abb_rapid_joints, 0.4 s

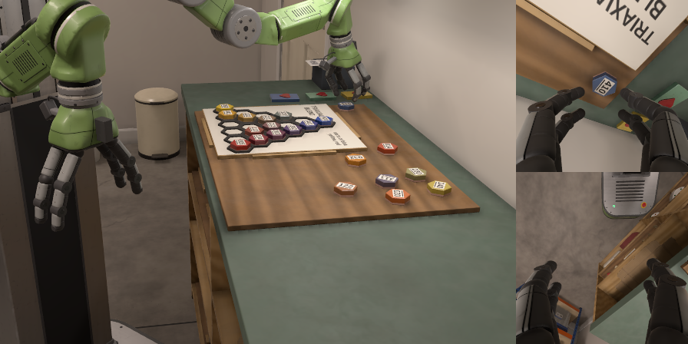R joints 8 -38 75 80 110 160 12, 392 -237 148, 0 0 -100, 0 100 0, 126, tips 18 -74 147, 18 74 147, -18 74 147, -18 -74 147. L joints 70 31 8 61 147 99 67, 283 769 65, 7 30 -95, -97 22 0, 51, tips 18 34 147, 18 -33 147, -18 -34 147, -18 34 147. Torso joints 792. Base. Camera 1070 -756 554, -54 74 -40, 81 59 2
T_ROB_R: MoveAbsJ [7.6,-38.3,75.1,80.1,109.8,159.6,12.2], vmax, fine, tool0;
T_ROB_R: g_MoveTo 126.1;
T_ROB_R: Set_thumb [18.4,-73.8,146.7];
T_ROB_R: Set_index [18.4,73.6,146.7];
T_ROB_R: Set_middle [-18.4,73.6,146.7];
T_ROB_R: Set_ring [-18.4,-73.6,146.7];
T_ROB_L: MoveAbsJ [69.5,31.0,8.0,61.3,147.4,98.7,67.3], vmax, fine, tool0;
T_ROB_L: g_MoveTo 50.9;
T_ROB_L: Set_thumb [18.4,33.6,147.0];
T_ROB_L: Set_index [18.4,-33.4,146.9];
T_ROB_L: Set_middle [-18.4,-33.9,146.7];
T_ROB_L: Set_ring [-18.4,33.7,146.6];
Set_torso [792.0];
Set_base [0.0,0.0,0.0];

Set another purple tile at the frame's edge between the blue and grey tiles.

T_ROB_L: MoveAbsJ [70.1,32.0,6.4,59.6,150.1,93.4,67.1], vmax, fine, tool0;
T_ROB_L: Set_thumb [18.4,33.8,147.0];
T_ROB_L: Set_index [18.4,-33.7,147.0];
T_ROB_L: Set_middle [-18.4,-33.6,146.8];
T_ROB_L: Set_ring [-18.4,33.4,146.7];
Set_base [0.1,0.0,0.0];
